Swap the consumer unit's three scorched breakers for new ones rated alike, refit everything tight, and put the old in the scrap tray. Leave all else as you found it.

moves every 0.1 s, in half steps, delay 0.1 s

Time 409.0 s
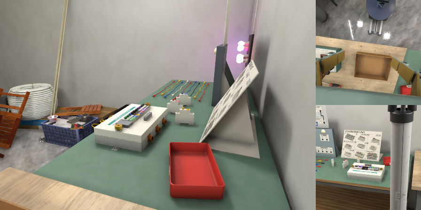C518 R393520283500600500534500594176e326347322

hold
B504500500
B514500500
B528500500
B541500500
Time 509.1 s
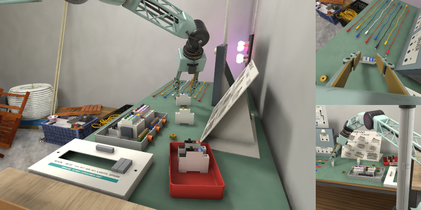C518 R537563515495582557600500509063e440456418

R500504500
hold
R501500498498500499460
R500500500498500499460
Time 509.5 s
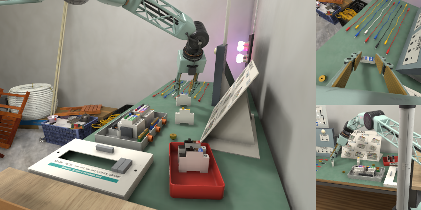C518 R537564515495582556600500509055e440457418

R500500500500500500460
R500500500500500500490
R500500500500500500490
R500500500500500500490
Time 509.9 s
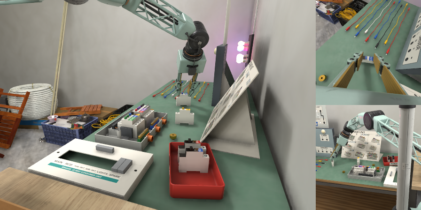C518 R537564515495583556600500509044e440457418

R500500500
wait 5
R500498500
hold
hold
R500498500
hold
hold
R500484500
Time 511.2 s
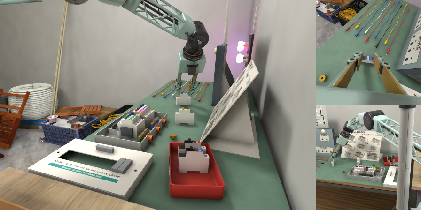C518 R537564515495583556600500509044e440457419

R500466500
R501436498
R499416497
R490408489499502502500
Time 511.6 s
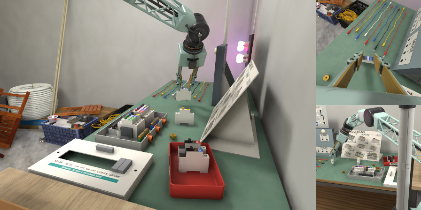C518 R537554515496582556600499508044e439452418

R482420477
R472452459500504500500
R460480446499508502500
R450494435499510502500
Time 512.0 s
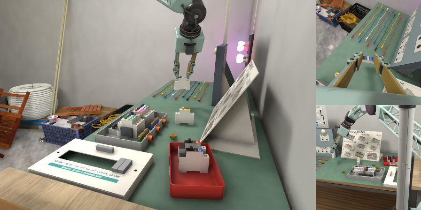C518 R532540508498582557600499505044e434432414

R443498425497510503500
R437498418494510504500
R436498416494510504500
R435498418496510505500
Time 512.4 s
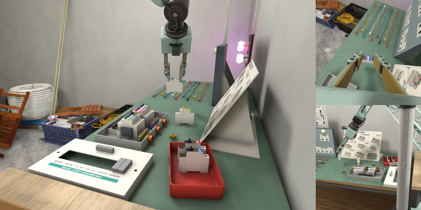C518 R520540491505581558600498494044e426407405

R435500418496510505500
R435500418496510505500
R437500418496510505500
R437500418498510506500
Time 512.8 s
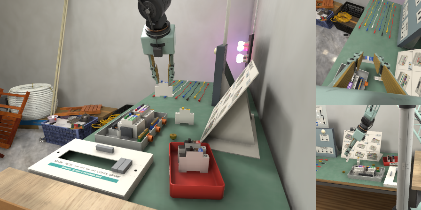C518 R506540472511581557599498484044e418390396

R437500418498510506500
R437500418498510506500
R435500418496510505500
R437500418497510503500
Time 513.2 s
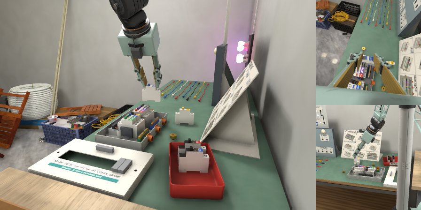C518 R492539453516582555597498474044e411378386

R441500424498510504500
R453504438498508506500
R472512464
R487516486498500504500
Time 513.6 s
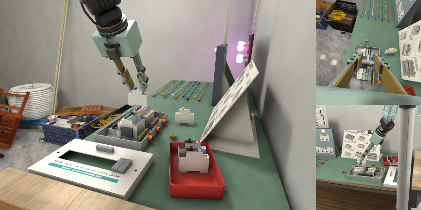C518 R480540437520582554594499466044e405369378

R497512497
hold
hold
R499502502
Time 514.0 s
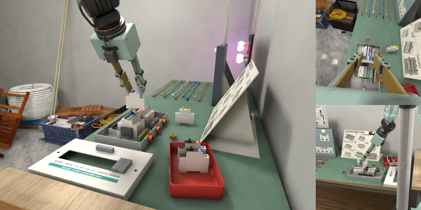C518 R479542436519583553594500466044e406370377

hold
hold
hold
R500506500
R501512498
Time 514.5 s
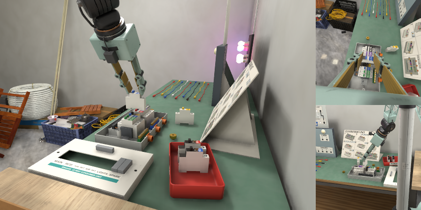C518 R479542436519583553594500466044e406370377

R501516498
R500516500
R500514500
R500512500
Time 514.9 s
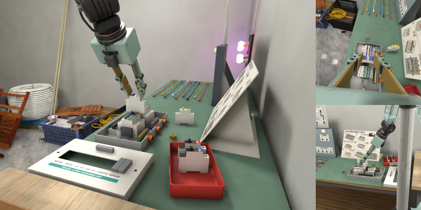C518 R479545436519582553594500466044e408372377

R500506500
hold
hold
hold
